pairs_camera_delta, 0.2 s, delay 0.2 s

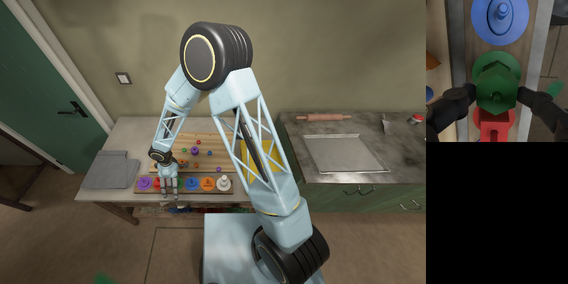R -220 203 892, 0 63 78, 0 78 -63, 46, tips 0 -36 176, 30 108 171, 0 33 178, -30 95 176. Base. Camera 925, 0 -62 -78

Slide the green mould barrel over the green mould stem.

position x=-1 y=+17 z=+21 rotation rx=+0.1 ry=-0.1 rz=+0.0 grip=-15 thumb thumb_x=+0 thumb_y=+12 thumb_z=-3 index index_x=+0 index_y=+0 index_z=+0 middle middle_x=+0 middle_y=-19 middle_z=-5 ring ring_x=+0 ring_y=+0 ring_z=+0 | base forward=+0 left=+0 turn_left=+0.0
